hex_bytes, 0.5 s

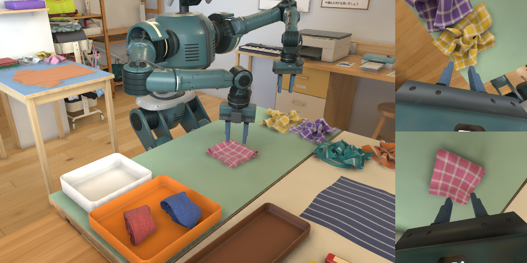R 122 487 981, -1 100 3, 98 2 -22, 43. L 360 436 1333, -1 100 0, -100 -1 -2, 35. Base. Camera 565, 0 42 91, 100 1 0

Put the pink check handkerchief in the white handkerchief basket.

789803829807822BD9947800800800800800800AE1800800800
